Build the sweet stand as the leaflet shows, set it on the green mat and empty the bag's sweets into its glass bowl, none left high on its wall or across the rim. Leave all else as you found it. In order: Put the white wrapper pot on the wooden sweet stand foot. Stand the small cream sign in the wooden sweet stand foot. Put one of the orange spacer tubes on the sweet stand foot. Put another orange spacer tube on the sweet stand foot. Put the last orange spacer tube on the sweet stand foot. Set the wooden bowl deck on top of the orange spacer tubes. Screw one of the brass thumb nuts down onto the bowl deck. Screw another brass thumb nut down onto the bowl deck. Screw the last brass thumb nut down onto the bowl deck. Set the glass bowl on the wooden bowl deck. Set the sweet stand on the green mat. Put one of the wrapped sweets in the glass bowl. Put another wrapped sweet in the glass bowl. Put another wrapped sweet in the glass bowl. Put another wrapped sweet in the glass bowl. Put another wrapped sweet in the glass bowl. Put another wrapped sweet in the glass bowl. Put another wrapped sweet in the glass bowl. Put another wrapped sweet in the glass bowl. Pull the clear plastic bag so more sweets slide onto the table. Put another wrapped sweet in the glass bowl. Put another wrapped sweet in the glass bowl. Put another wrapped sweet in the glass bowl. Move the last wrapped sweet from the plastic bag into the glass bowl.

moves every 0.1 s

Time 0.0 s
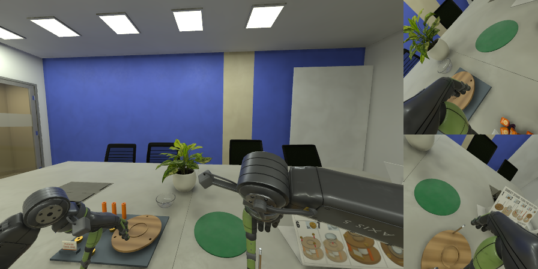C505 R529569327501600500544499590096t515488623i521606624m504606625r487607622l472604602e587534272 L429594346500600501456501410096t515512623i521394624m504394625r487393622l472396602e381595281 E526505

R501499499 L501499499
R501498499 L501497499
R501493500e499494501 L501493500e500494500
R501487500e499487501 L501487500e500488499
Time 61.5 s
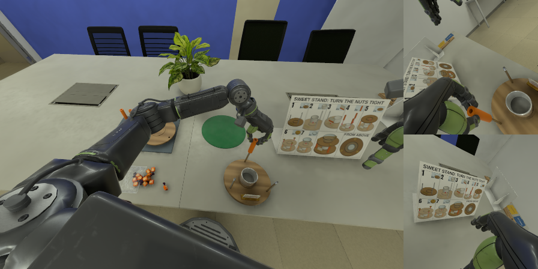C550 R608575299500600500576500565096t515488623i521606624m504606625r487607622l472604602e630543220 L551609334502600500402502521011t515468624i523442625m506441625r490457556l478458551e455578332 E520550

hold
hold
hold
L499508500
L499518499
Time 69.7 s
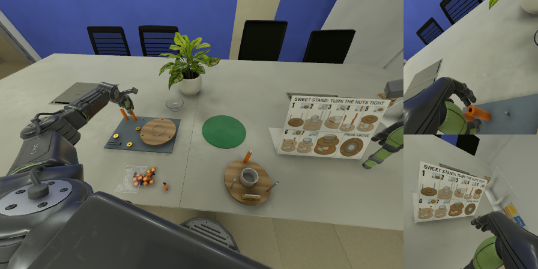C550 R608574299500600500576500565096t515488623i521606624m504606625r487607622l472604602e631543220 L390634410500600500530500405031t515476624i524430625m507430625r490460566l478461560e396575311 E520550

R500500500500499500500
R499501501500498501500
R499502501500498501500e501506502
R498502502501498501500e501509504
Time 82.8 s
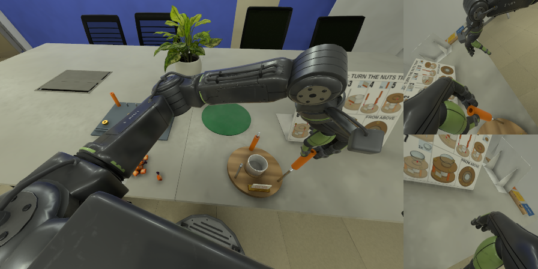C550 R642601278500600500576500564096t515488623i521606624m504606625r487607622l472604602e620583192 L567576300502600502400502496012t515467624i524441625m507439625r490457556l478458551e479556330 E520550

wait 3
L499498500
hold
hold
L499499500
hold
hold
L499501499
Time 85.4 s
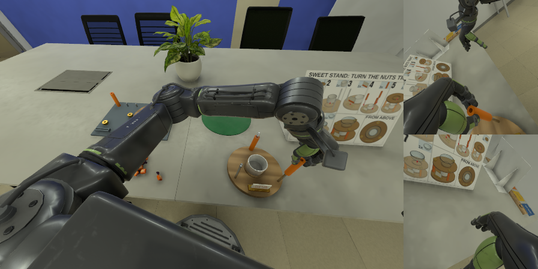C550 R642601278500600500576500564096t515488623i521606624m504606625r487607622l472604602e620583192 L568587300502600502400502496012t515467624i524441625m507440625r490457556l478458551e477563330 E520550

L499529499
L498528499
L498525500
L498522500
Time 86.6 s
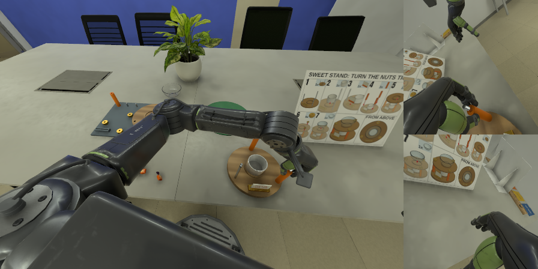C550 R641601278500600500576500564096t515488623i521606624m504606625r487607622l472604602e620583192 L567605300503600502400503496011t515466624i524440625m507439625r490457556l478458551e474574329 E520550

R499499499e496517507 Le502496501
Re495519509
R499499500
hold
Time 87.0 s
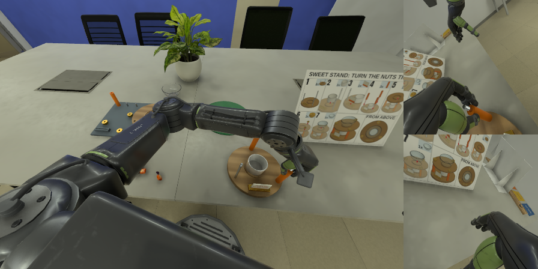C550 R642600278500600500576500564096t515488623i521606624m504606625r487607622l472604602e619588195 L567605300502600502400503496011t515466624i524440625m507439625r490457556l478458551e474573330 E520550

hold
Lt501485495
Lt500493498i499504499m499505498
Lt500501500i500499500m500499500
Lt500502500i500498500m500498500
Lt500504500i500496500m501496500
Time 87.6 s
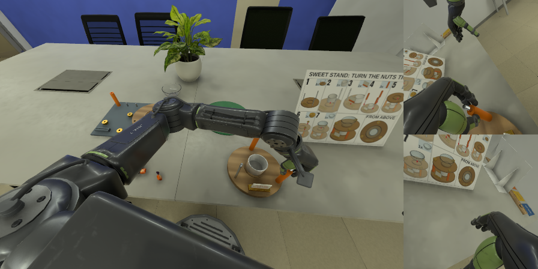C550 R642601278500600500576500564096t515488623i521606624m504606625r487607622l472604602e619588195 L567605300502600502400503496016t515468624i524438626m507436625r490457556l478458551e474573330 E520550

L499499499t500512500i500488500m500489500r500501502l500501502
Lt500511500i500488500m500488500r500501504l500501503
Lt500508500i500492500m499494500r500503505l501503504
Lr500501506l501501505
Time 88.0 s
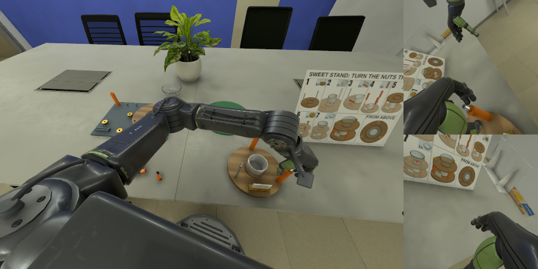C550 R642601278500600500576500564096t515488623i521606624m504606625r487607622l472604602e619588195 L567605300502600502400503496037t515479624i524427626m507426625r490460560l478461554e474573330 E520550

Li499501500r500500504
Lr500499503l500500503
R498497500 L499493500r500500502
R496496501 L499483500r500500502l500500502
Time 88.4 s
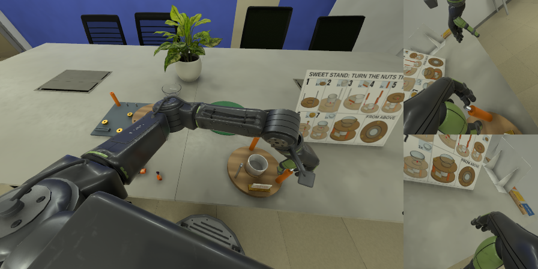C550 R641600278500600500577500564096t515488623i521606624m504606625r487607622l472604602e619588195 L567603300502600502400503496037t515479624i523428626m506427625r490459564l478461558e474572330 E520550

R494495503 L499476500
R494495503 L499474500r500500501
R494494503 L493475503500498500500
R493493504 L485478508500496500500
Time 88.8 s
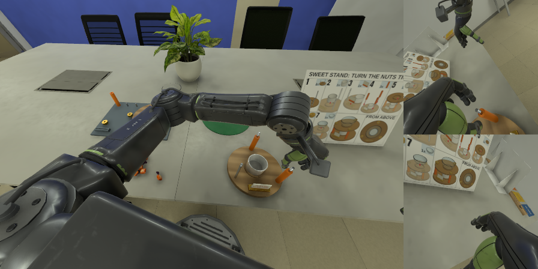C550 R639599280500600500576500564096t515488623i521606624m504606625r487607622l472604602e620586196 L566593300503600502400503495037t515479624i523428626m506427625r490459566l478461559e475567331 E520550

R491492505 L471482517500492500500
R491492506e504495506 L456485526500489501500
R490491506 L446488531500487501500
R489490506 L443491533500485500500
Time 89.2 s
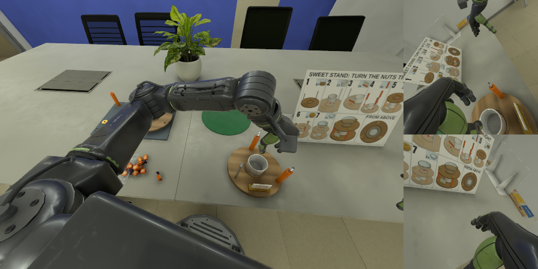C550 R636596282500600500576500564096t515488623i521606624m504606625r487607622l472604602e622583198 L550587310502600502402503480037t515479624i523428626m506427625r490459566l478461559e459564335 E520550

R489490506 L442494534500483501500
R489490507 L441495534500483501500e440495499
R489490507 L441496534500483501500
R488489507 L441497534500482501500
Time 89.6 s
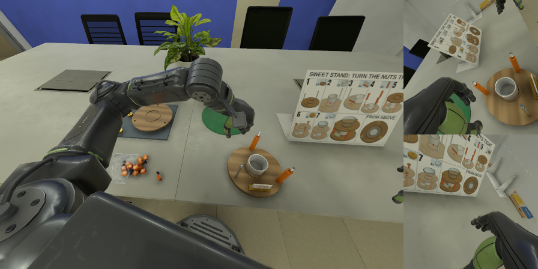C550 R631592285501600500577500564096t515488623i521606624m504606625r487607622l472604602e626576201 L522585326502600503412503453037t515479624i523428626m506427625r490459566l478461559e434563334 E520550

R487489508 L441498534499481501500
R488489508 L442498534499481501500
R488489507 L442498534500481501500
R488490507e503495514 L441499534500480501500
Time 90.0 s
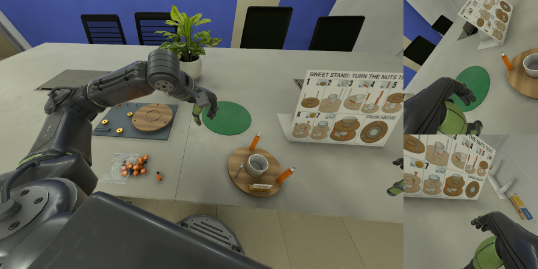C550 R627587288500600500577500564096t515488623i521606624m504606625r487607622l472604602e628571205 L497584341501600502429502430037t515479624i523428626m506427625r490459566l478461559e410563326 E520550

R488490508e503498515 L442500534500480501500
R488489508e503501517 L442500534500479501500
R487489508e503501518 L442500534500479500500
R488489507e502499518 L442500534500480500500
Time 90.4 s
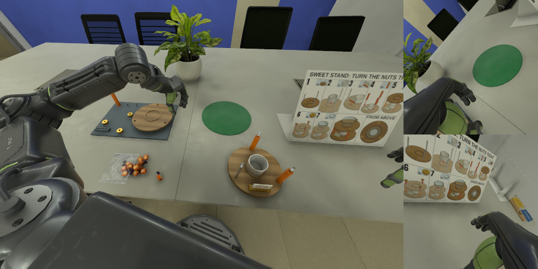C550 R622584291501600500576500564096t515488623i521606624m504606625r487607622l472604602e629571213 L475584353500600502451502413037t515479624i523428626m506427625r490459566l478461559e393561313 E520550

R489490507e502497515 L442500534500480501500
R489490507e502496515 L442501534500479501500
R489491507e501497517 L443502534500480500500
R490491507500500501500e501498515 L443502533500480500500
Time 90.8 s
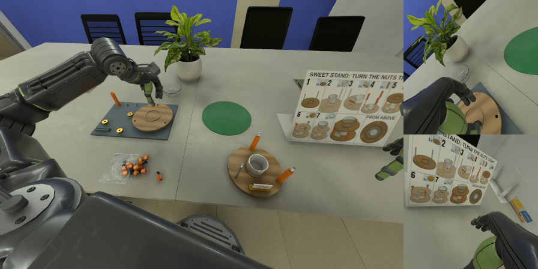C550 R617579295501600500577500564096t515488623i521606624m504606625r487607622l472604602e630569220 L447585370500600501482501402037t515479624i523428626m506427625r490459566l478461559e384558303 E520550

R491491506e500497515 L443502533500480501500
R491491506e500497515 L442503534500480501500
R491492505e500496513 L443503534500481501500
R492493505e500495511 L443503534501481501500
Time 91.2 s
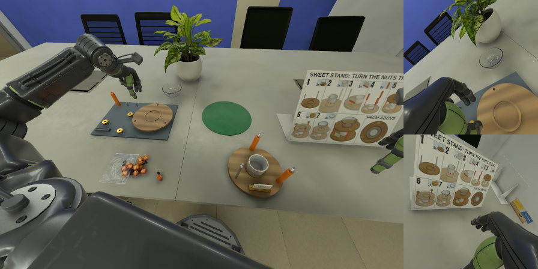C550 R613576297500600500577500564096t515488623i521606624m504606625r487607622l472604602e630568226 L422587384500600500511500401037t515479624i523428626m506427625r490459566l478461559e382557299 E520550

R493494504e500493509 L444504533501482500500
R494494504e501491506 L443505533500483500500
R494494503e501491505 L444506533500484501500
R494494503e500493507 L445507534501484501500
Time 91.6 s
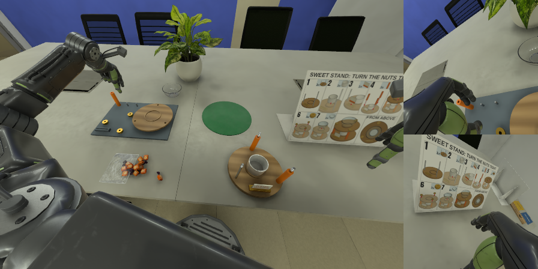C550 R611574299500600500577500564096t515488623i521606624m504606625r487607622l472604602e630564229 L400589397500600500533499406037t515479624i523428626m506427625r490459566l478461559e385558303 E520550

R495495503e501493504 L448508532501485501500
R496495503e501492503 L453508529501487501500
R497496502e500494504 L464510522501490501500
R497496501e500495504 L475511516501493501500
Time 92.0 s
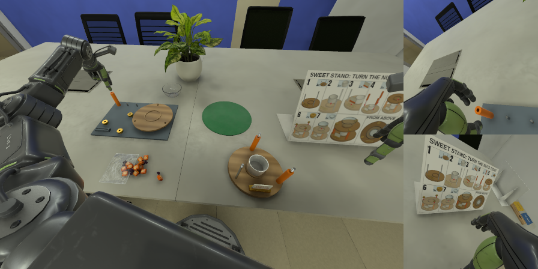C550 R608572301500600500577500564096t515488623i521606624m504606625r487607622l472604602e630562231 L378594409501600500552499415037t515479624i523428626m506427625r490459566l478461559e393560312 E520550

R498497500e500495502 L486508509501496501500
R499498499501500500500 L496503504
hold
hold
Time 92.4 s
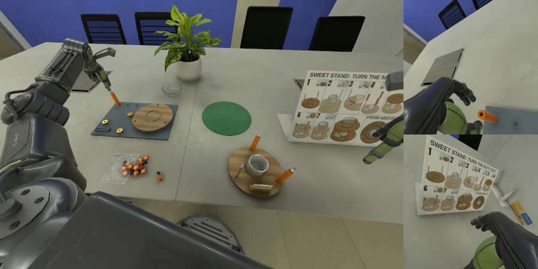C550 R608572301500600500577500564096t515488623i521606624m504606625r487607622l472604602e630560232 L376596411500600500554500416037t515479624i523428626m506427625r490459566l478461559e396560315 E520550

hold
L501498499
hold
R502500499
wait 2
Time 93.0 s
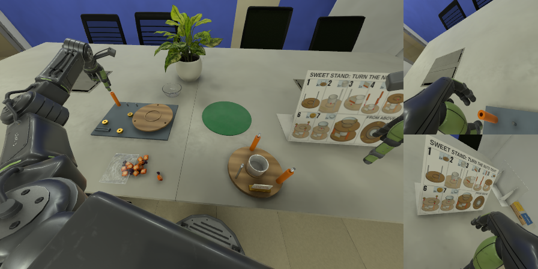C550 R608572301500600500577500564096t515488623i521606624m504606625r487607622l472604602e630560231 L376596411500600500554500416037t515479624i523428626m506427625r490459566l478461559e396560315 E520550

L501500499t500499500i500502500m500501500
L500506499t500496500m500502500
L500513498t501491499i500505499m500504499r500500498l501500498
L500517497t500497499i500502499m500502499r500501500l501500500
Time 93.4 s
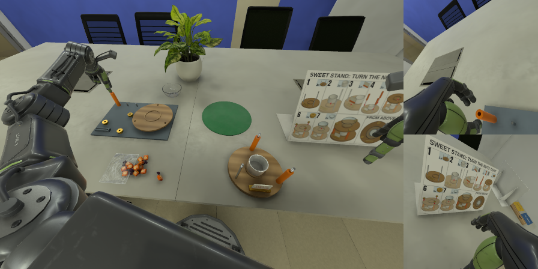C550 R608572301500600500577500564096t515488623i521606624m504606625r487607622l472604602e630560231 L376599411500600500554500416031t515476624i523430625m506429625r490459565l478461559e396561315 E520550

L500517498t500501500i500499500m500501500r500500501
L500514498m500499501
L500510498
L501505499
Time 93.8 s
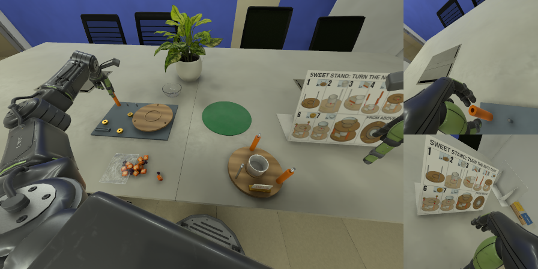C550 R608572301500600500577500564096t515488623i521606624m504606625r487607622l472604602e630560231 L375606411500600500554500416032t515476624i523430625m506430625r490460566l479461559e395564314 E520550

hold
hold
L500498498
hold
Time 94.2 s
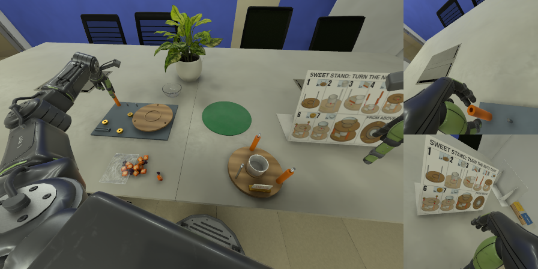C550 R608572301500600500577500564096t515488623i521606624m504606625r487607622l472604602e630560231 L375606411500600500554500416032t515476624i523429625m506429626r490460566l479461559e395564314 E520550

Lt500495500i500505500m500506500
hold
Li500505500m500506500
Lt500496500i500505500m500506500
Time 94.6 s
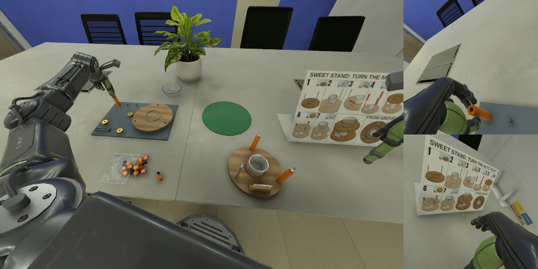C550 R608572301500600500577500564096t515488623i521606624m504606625r487607622l472604602e630560231 L375606411500600500554500416022t515472624i523434625m506435626r490460566l479461559e395564314 E520550

Lt500497500i500505500m500506500
Lt500497500i500505500m500506500
Lt500497500i500506500m500506500
Lt500501500i500502500m500504500
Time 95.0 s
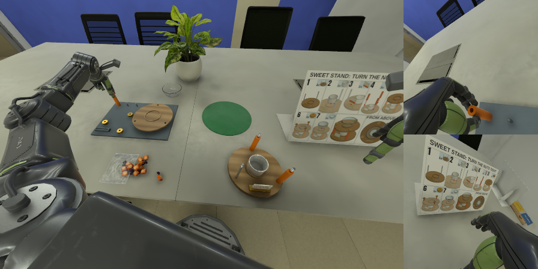C550 R608572301500600500577500564096t515488623i521606624m504606625r487607622l472604602e630560231 L375606411500600500554500416014t515470625i524440626m506442626r490460566l479461559e395564314 E520550

Lt500494498i500503499m500503498r500500499
Lt501486496i499505498m500504497r500500497l500500497
L500497499t502480494i499507497m499506496
L500488499t502483494r500500497
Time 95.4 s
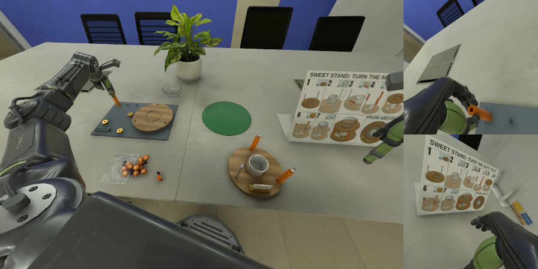C550 R608572301500600500577500564096t515488623i521606624m504606625r487607622l472604602e630560231 L375606411500600500554500416012t515468624i524440625m506442625r490460563l479460557e395564314 E520550

L501477499t501483495i498509497m499509496r500500497l501500498
L502472498500501500500t501484495l501499498
L505470496500504500500r500500497l501499498
L516467488500509500500r500500497l500500498
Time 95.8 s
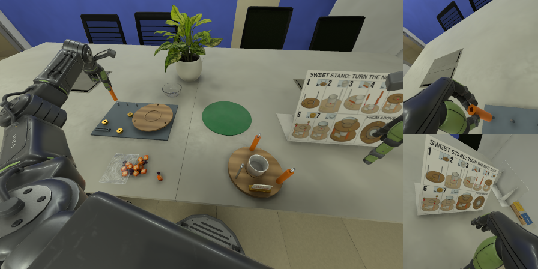C550 R608572301500600500577500564096t515488623i521606624m504606625r487607622l472604602e630560231 L377595410500600500550500414011t515468624i523440626m506443625r490460560l479460555e395561314 E520550

L530465479500513500500
L542469469500517500500m500508497r500499497l500500498e475491473
L550475463500520500500
L554481460499522499500
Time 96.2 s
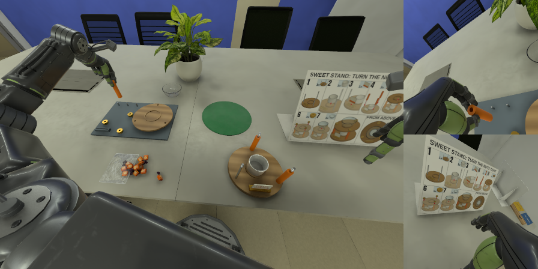C550 R608572301500600500577500564096t515488623i521606624m504606625r487607622l472604602e630560231 L393584399499600501530501405012t515468624i523440626m506443626r490459558l479460552e385557304 E520550

L556484460499523499500r500499499l500499499
L556487460499524499500
L557489459499525499500
L557491459499526499500r499499499l500499499
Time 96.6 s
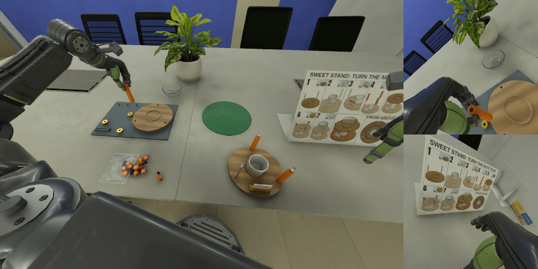C550 R608572301500600500577500564096t515488623i521606624m504606625r487607622l472604602e630560232 L420578380499600501491501400012t515468624i523440626m506443626r490458557l478459552e380555296 E520550

L557492459499527499500
L557493459499527499500
L558493459499528499500
L558494460499528499500
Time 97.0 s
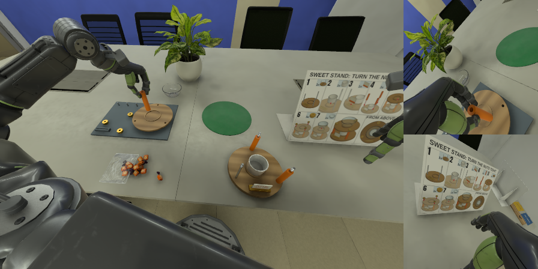C550 R608572301500600500577500564096t515488623i521606624m504606625r487607622l472604602e630560232 L444576363499600501453500412012t515468624i523440626m506443626r490458556l478458551e379555295 E520550

L558494459499528499500e508502515
L557495459499528499500e511501520
L557496459499528499500e516502524
L558496459499527499500
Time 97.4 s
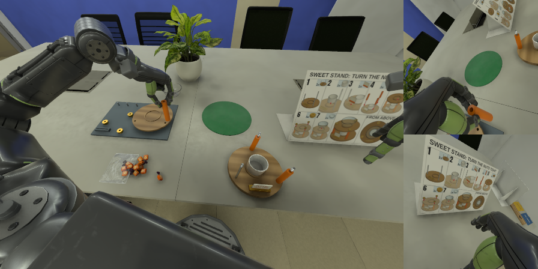C550 R608572301500600500577500564096t515488623i521606624m504606625r487607622l472604602e630560232 L468574346499600500422499438012t515468624i523440626m506443626r490458556l478458551e384556303 E520550

R500499499 L558495459499527499500
L556496460500526499500
L556496460500526499500
L556496459499525499500
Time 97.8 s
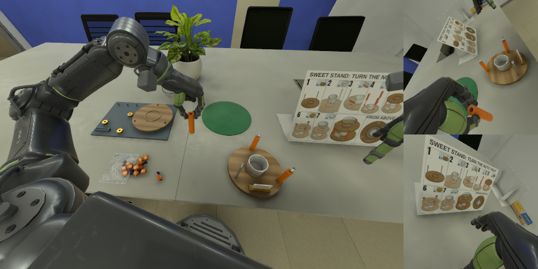C550 R608572301500600500577500564096t515488623i521606624m504606625r487607622l472604602e630560231 L492573329499600501404500472012t515468624i523440626m506443626r490458556l478458551e399558318 E520550

L556496459499523499500e552498534
L556495459499522499500
L554494460500521499500
L550493463500519499500
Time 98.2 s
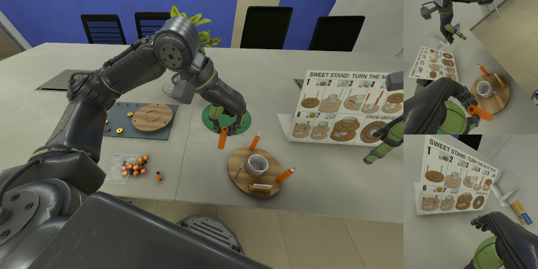C550 R608572301500600500577500564096t515488623i521606624m504606625r487607622l472604602e630560231 L516571313499600500400499505012t515468624i523440626m506443626r490458556l478458551e424556332 E520550

L543492468500516499500
L533490475500512499500
L522489482500508499500
L510492491500504499500
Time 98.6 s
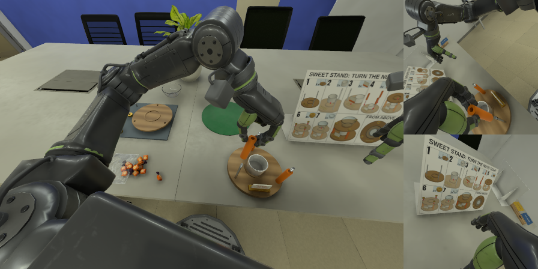C550 R608572301500600500577500564096t515488623i521606624m504606625r487607622l472604602e630560231 L529567303499600501402499521012t515468624i523440626m506443626r490458556l478458551e443553336 E520550

hold
hold
hold
L499508499500500499500
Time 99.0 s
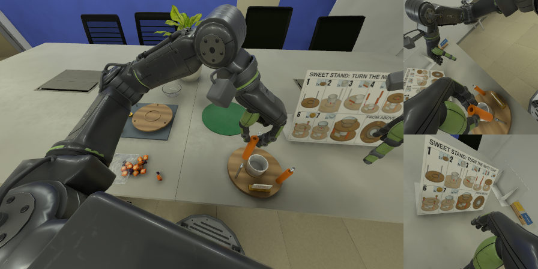C550 R608572301500600500577500564096t515488623i521606624m504606625r487607622l472604602e630560231 L530567303500600500402500521012t515468624i523440626m506443626r490458556l478458551e445553336 E520550

L498517499500500498500
L497521500500500498500
L498517500500500498500
L499510499
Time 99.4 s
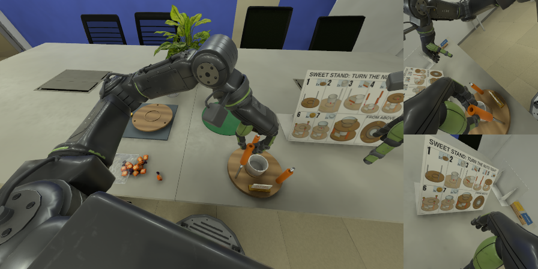C550 R608572301500600500577500564096t515488623i521606624m504606625r487607622l472604602e630560231 L530576303503600500402502522012t515468624i523440626m506443626r490458556l478458551e442559335 E520550

L499503499
hold
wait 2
L498501500
L498503500
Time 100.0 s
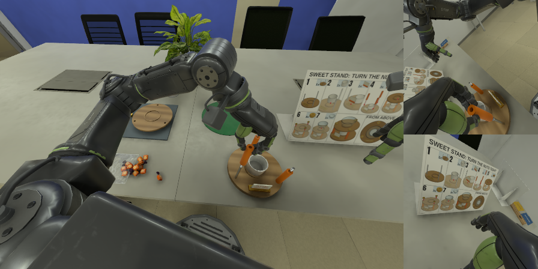C550 R608572301500600500577500564096t515488623i521606624m504606625r487607622l472604602e630560231 L529576303503600500402502521012t515468624i523440626m506443626r490458556l478458551e441560335 E520550

L498504499
L499503499
L499503500
L499504500
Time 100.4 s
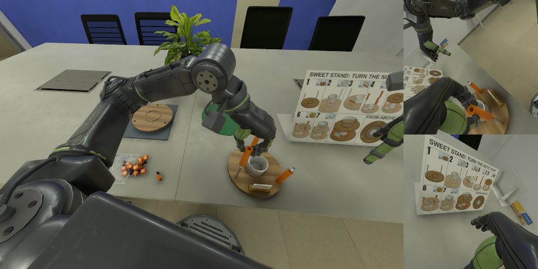C550 R608572301500600500577500564096t515488623i521606624m504606625r487607622l472604602e630560231 L529578303503600500402502521012t515468624i523440626m506443626r490458556l478458551e441561335 E520550

L499504499
L499503499
L499503499
L499503499
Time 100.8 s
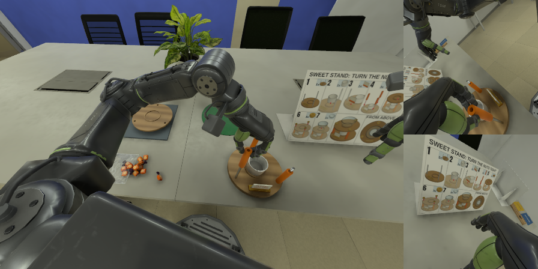C550 R608572301500600500577500564096t515488623i521606624m504606625r487607622l472604602e630560231 L529580303503600500402502522012t515468624i523440626m506443626r490458556l478458551e441562335 E520550

L499502500
hold
hold
hold
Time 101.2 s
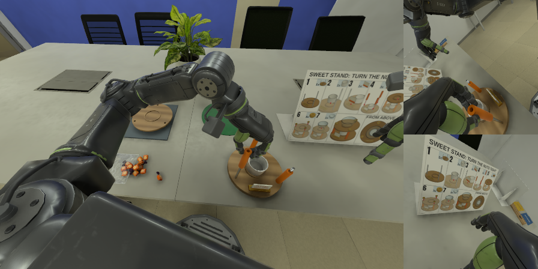C550 R608572301500600500577500564096t515488623i521606624m504606625r487607622l472604602e630560231 L529581303503600500402502522012t515468624i523440626m506443626r490458556l478458551e440563335 E520550

L498508499
L498517499
L498525499
L499528499
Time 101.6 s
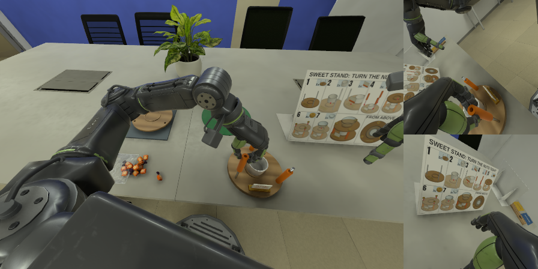C550 R608572301500600500577500564096t515488623i521606624m504606625r487607622l472604602e630560231 L529589303502600500402502522012t515468624i523440626m506443626r490458556l478458551e439567334 E520550

L499530499
L499529500e493514496
L499525500t500484495i499510496r500499500
L498521500
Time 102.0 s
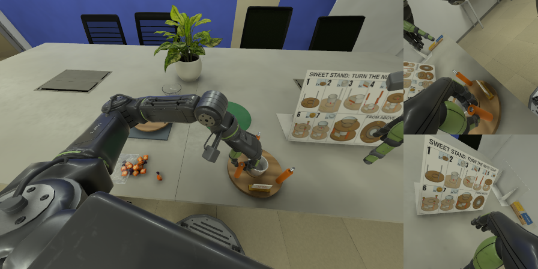C550 R608572301500600500577500564096t515488623i521606624m504606625r487607622l472604602e630560232 L529601303502600500402502522011t515468624i524440625m506443626r490457556l478458551e436573333 E520550

L498516500
L498510500
L498505500
hold
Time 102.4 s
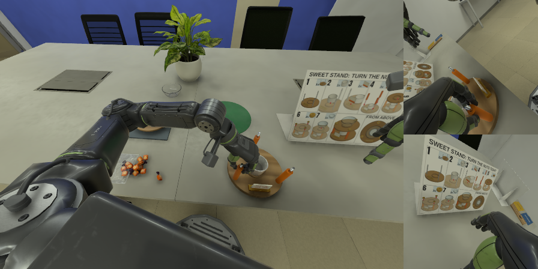C550 R608572301500600500577500564096t515488623i521606624m504606625r487607622l472604602e630560232 L529605303503600500402502522011t514467624i524440625m506442626r490457556l478458551e435577332 E520550

hold
L499499500
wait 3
Lt502485495m500508496
hold
hold
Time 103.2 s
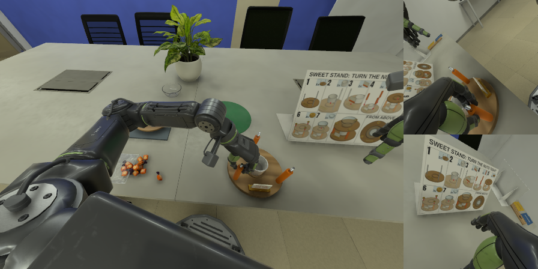C550 R608572301500600500577500564096t515488623i521606624m504606625r487607622l472604602e630560232 L529605303502600500402502522011t515467624i524440625m506443626r490457556l478458551e435576332 E520550

hold
Li498510497
Lt501493498i499505498m500504498
Lt500501500i500499500m500499500
Lt500502500i500498500m500498500
Lt500504500i500496500m500496500
Lt500512500i500489500m500485499r500501502l500501502
L499499499t500510500i500489500m500485499r500503504l500501503
